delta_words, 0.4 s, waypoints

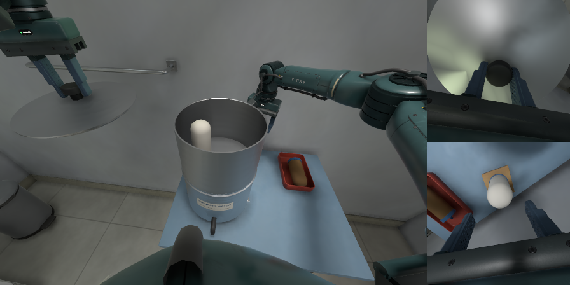R 179 388 522, -1 100 1, -85 -2 53, 80. L -299 150 329, 1 100 0, -99 1 -13, 35. Base. Camera 1251, 0 68 74, 100 0 0

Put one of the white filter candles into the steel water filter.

R left 4 away 2 tipnear 1 ccw 4 L right 0 tipnear 1 close 35 B500500500
